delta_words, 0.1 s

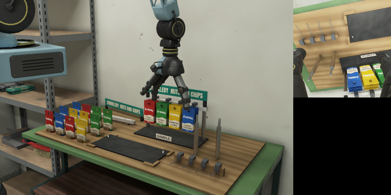R 90 333 1179, 0 100 0, -67 0 74, 152, tips 0 -89 176, 30 124 157, 0 86 179, -30 124 157. Camera 614, 0 26 96, 100 0 0

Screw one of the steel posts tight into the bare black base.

R right 20 down 4 away 10 ccw 8 close 18t500510499i500501499m500490499r500501499
